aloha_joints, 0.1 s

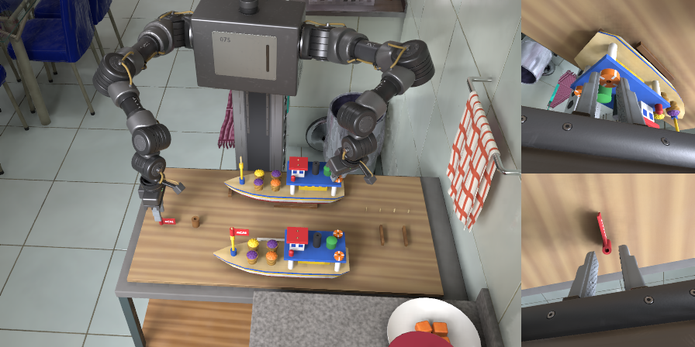R joints 101 12 -123 73 -63 19 55, 620 -175 64, 1 0 -100, 99 13 1, 28. L joints 118 46 -129 100 -72 38 -4, 451 353 153, -32 -22 -92, 60 -80 -2, 23. Torso joints 692. Base. Camera 1661 355 1328, -70 -14 -70, -19 98 -1
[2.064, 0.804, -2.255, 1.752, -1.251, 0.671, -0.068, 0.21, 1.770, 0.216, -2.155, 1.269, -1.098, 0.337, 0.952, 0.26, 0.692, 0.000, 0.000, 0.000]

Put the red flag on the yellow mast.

[2.062, 0.781, -2.256, 1.788, -1.255, 0.661, -0.123, 0.01, 1.769, 0.215, -2.155, 1.268, -1.098, 0.338, 0.952, 0.26, 0.692, 0.000, 0.000, -0.001]
